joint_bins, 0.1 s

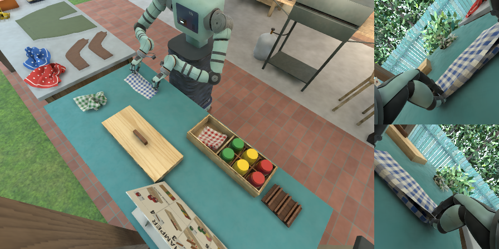R joints 34 36 -48 118 25 -96 94, 487 -119 803, 25 0 -97, 97 0 25, 0, tips 13 35 103, 17 47 104, 3 48 104. L joints 34 29 -46 115 23 -98 91, 492 92 803, 25 0 -97, -97 0 -25, 0, tips 13 -29 104, 18 -41 105, 4 -41 105. Torso joints 220. Base. Camera 1006 773 1646, -45 -33 -83, -68 73 7

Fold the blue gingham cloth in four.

127 128 128 129 128 127 128 102 128 122 128 128 133 128 128 132 128 127 128 128 129 128 127 128 91 128 134 128 128 122 128 128 123 128 128 128 128 128
